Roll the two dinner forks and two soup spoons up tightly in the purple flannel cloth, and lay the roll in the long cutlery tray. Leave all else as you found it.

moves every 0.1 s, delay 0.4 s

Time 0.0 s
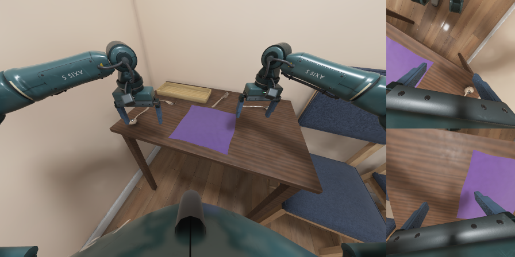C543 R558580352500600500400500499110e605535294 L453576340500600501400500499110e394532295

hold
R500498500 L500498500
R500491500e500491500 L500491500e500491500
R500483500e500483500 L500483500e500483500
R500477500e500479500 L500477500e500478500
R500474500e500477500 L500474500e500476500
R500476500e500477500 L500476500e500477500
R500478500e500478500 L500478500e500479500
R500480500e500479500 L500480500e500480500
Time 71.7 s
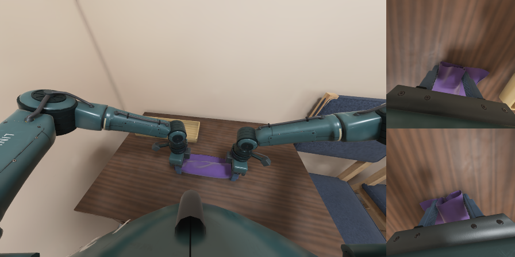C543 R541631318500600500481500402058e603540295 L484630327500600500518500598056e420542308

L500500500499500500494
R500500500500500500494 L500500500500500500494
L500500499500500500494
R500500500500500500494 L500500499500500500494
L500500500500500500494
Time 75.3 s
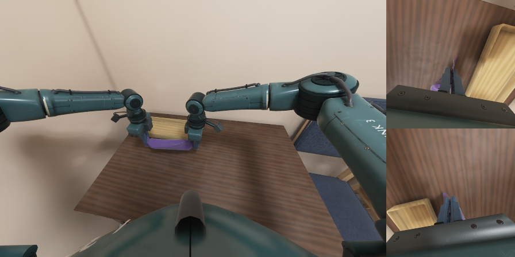C543 R500612341501600499482499402004e565534311 L442611349500600500517500599005e395533296

hold
hold
hold
hold
R502503511 L502503510500499500500
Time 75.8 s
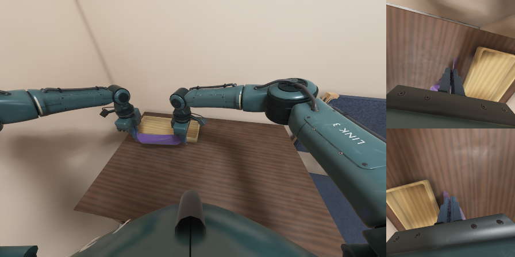C543 R488612347500600499483499401004e552538312 L430611355500600500517500599005e393534294

R503508523500499500500 L503508520
R504511529e484510498 L504510526500498500500
R504509529501499500500 L504509527501498500500
R504506528505499499500 L504506526505499500500
R503504527508499499500 L504504526508500499500
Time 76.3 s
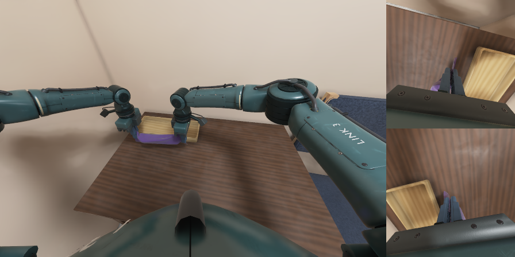C543 R488612349500600500483500401004e551538312 L431612356500600500516500599005e394535296

R503501527510500499500 L504502527510500498500
R504501526510500499500 L504502526510500498500
R503505524510500498500 L504505524510500499500
R503509521510500498500 L503509521510500499500e506506503
R502511518510500499500 L502512518510500499500e504507502
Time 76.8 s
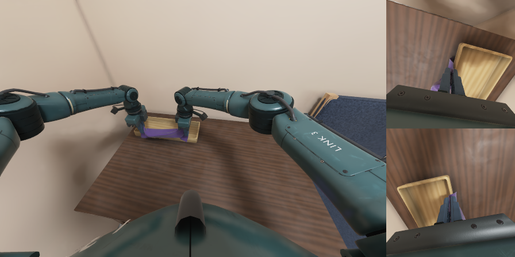C543 R491618364501600505485505401004e543544311 L433617371501600505514495599005e404540302

R502512516510500499500 L502513516510500498500e502509501
R502511516509500499500 L503511515509500498500e503508501
R502509515509500499500 L502509515509500499500
R502508511507500499500 L502509510507500499500
R501507506504500500500 L501508506504500499500
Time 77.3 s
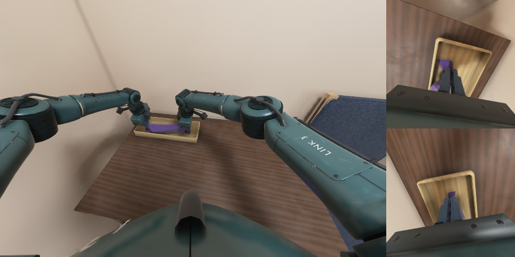C543 R492621377504597524486524404004e538547310 L434621383503597524514476596005e408544304

R500505503 L500505503
hold
hold
hold
hold
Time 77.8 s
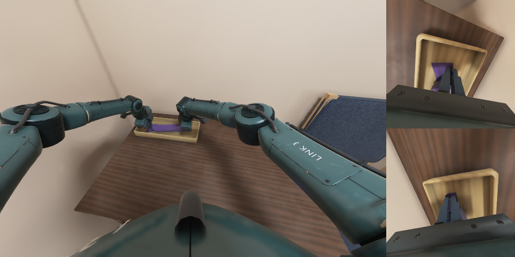C543 R493626384505593537486537408004e536552308 L435626390505593537513463592005e410549304

R500500500500500499514 L500500500500500500514
hold
R500500500500500500500
hold
hold
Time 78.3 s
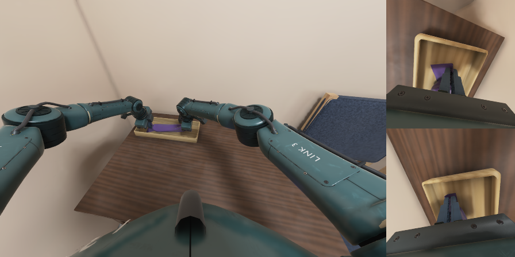C543 R493627384505593537486537408004e536552308 L435627390506593537513463592005e410549304

hold
hold
hold
R500496498500500500505 L499497498500500500505
R499488495 L499489495
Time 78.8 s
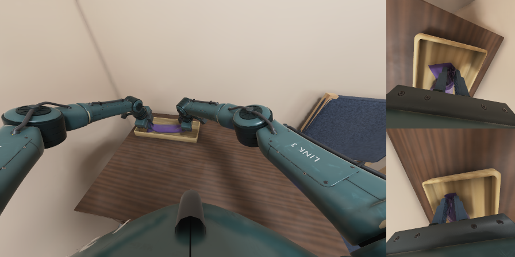C543 R493627384506593537486537408018e535552308 L436626390506593537513463592019e410549304

R499481492500500500510e512479507 L498482493500500500504
R499478491 L498479491
R500479489500500500517 L498480489500500500507
R501480487 L499480487
R504480482500500500523 L499480483500500500511
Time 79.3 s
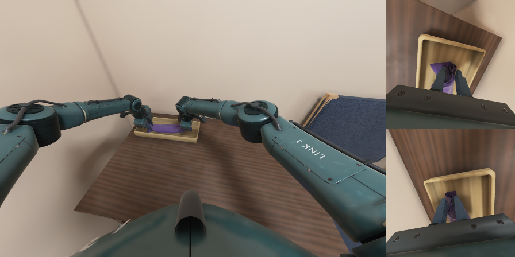C543 R493623382506593537486537408018e538550309 L435623389506593537513463592027e408547303

R507479474 L499479477
R510477467499500500519e528470500 L499477471500500500517e478479485
R511476463e527470498 L500476467
R512477462499500500518e526473496 L500477465499500500518
R512479463e524475494 L499478466
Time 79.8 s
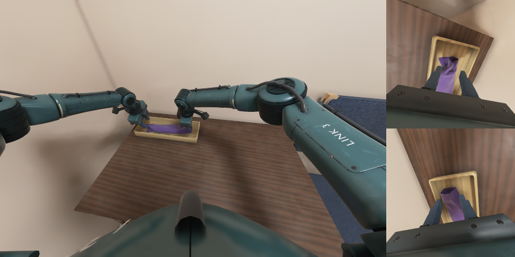C543 R494612374506593537486538408047e547537312 L434612381505593537513462592046e399539299

R510481468500500500510 L500480470499500500511
R508486476 L500485477
R505492486 L500491486500500500500
R502497494 L500497494
L500499499
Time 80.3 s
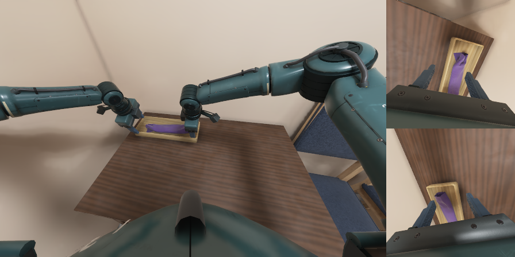C543 R500599354505593537487538408078e562521310 L434599363505593537513462592077e386529288

hold
hold
hold
hold
hold
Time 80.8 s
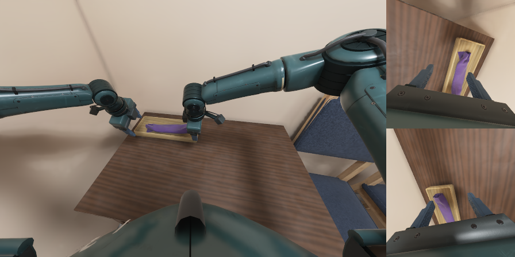C543 R502596349505593537486538408080e566517308 L434595357505593537513462592080e382527283

hold
hold
hold
hold
hold
